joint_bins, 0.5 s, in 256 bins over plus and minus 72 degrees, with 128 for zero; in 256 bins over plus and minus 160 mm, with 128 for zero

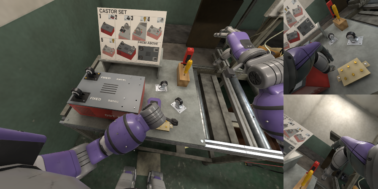R joints 27 43 -9 120 23 -43 26, 549 -239 372, 70 12 -71, 70 13 71, 96, tips 15 -12 123, 21 106 124, 4 106 125, -13 107 122. L joints 18 9 -50 115 -17 -87 49, 352 -20 105, 3 -1 -100, -100 0 -3, 16, tips 15 -31 124, 21 -62 125, 4 -63 125, -12 -63 122. Torso joints 527. Base. Head 9 55. Camera 90 11 632, 57 9 -82, 15 -99 0

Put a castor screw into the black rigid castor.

128 128 128 128 128 128 128 255 128 128 128 128 128 128 128 128 128 128 128 128 125 126 127 115 125 138 133 47 128 128 128 128 127 128 128 128 128 128 128 128 128 128 128 128 128 128
